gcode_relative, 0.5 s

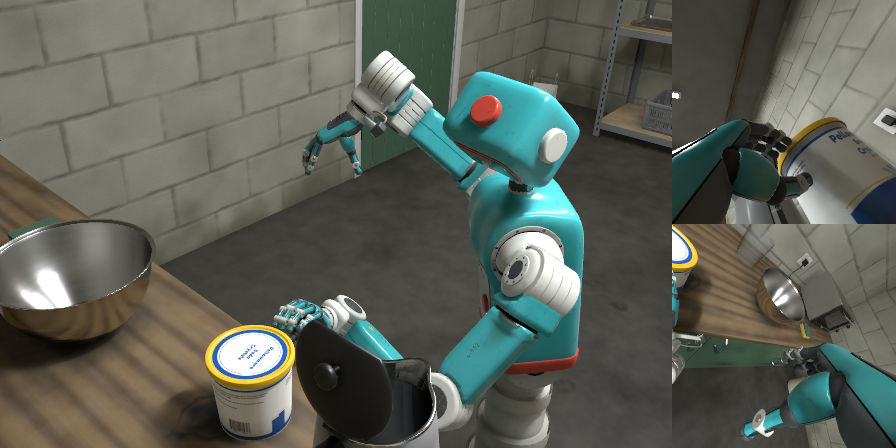R 337 -22 1145, 1 0 -100, 100 -4 1, 63, tips 10 -8 81, 14 69 82, 3 70 83, -8 70 80, -19 69 68. L 412 187 989, 52 85 -9, -5 -8 -100, 31, tips 10 -10 82, 14 -51 82, 3 -51 82, -8 -52 80, -19 -53 72. Camera 330 919 1585, 0 -87 -49, -100 0 -1

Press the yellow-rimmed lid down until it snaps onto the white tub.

T1 G91 G1 X-0.8 Y-0.6 Z11.6
T2 G91 G1 X0.2 Y-0.1 Z-1.6 A0.0 B0.0 C0.0 S30.8
